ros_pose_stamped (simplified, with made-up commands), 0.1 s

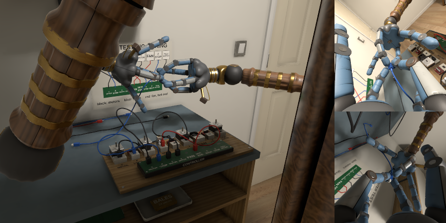R 625 -22 236, 33 94 -1, 0 0 100, 5, tips 0 -13 178, 116 0 177, 0 12 178, -119 0 176. L 628 1 240, 0 -94 -34, -100 0 0, 18, tips 0 19 179, 140 0 163, 0 -19 179, -140 0 163. Base. Camera -176 386 451, 82 -44 -37, -47 -88 1
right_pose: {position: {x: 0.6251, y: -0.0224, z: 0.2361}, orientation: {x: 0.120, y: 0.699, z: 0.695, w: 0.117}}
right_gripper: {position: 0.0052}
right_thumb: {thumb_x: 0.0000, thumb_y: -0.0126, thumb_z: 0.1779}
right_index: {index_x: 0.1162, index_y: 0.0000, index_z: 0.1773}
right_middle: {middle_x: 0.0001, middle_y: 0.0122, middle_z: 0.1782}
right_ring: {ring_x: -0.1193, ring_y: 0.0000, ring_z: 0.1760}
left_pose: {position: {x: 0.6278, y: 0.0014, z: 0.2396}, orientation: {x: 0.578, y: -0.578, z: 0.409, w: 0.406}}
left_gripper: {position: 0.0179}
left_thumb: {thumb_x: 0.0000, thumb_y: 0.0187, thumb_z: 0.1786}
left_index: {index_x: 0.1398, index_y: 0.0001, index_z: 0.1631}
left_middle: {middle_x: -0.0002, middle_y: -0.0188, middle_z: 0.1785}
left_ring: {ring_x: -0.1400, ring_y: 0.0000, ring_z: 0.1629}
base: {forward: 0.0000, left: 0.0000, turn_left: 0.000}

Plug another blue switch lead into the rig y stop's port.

right_pose: {position: {x: 0.6252, y: -0.0226, z: 0.2360}, orientation: {x: 0.120, y: 0.698, z: 0.696, w: 0.117}}
right_gripper: {position: 0.0000}
right_thumb: {thumb_x: 0.0000, thumb_y: 0.0102, thumb_z: 0.1629}
right_index: {index_x: 0.1166, index_y: 0.0000, index_z: 0.1768}
right_middle: {middle_x: 0.0002, middle_y: -0.0209, middle_z: 0.1525}
right_ring: {ring_x: -0.1188, ring_y: 0.0000, ring_z: 0.1762}
left_pose: {position: {x: 0.6272, y: 0.0012, z: 0.2363}, orientation: {x: 0.511, y: -0.510, z: 0.490, w: 0.489}}
left_gripper: {position: 0.0182}
left_thumb: {thumb_x: 0.0000, thumb_y: 0.0189, thumb_z: 0.1787}
left_index: {index_x: 0.1452, index_y: 0.0000, index_z: 0.1580}
left_middle: {middle_x: -0.0002, middle_y: -0.0185, middle_z: 0.1786}
left_ring: {ring_x: -0.1449, ring_y: 0.0000, ring_z: 0.1591}
base: {forward: 0.0002, left: 0.0000, turn_left: 0.000}
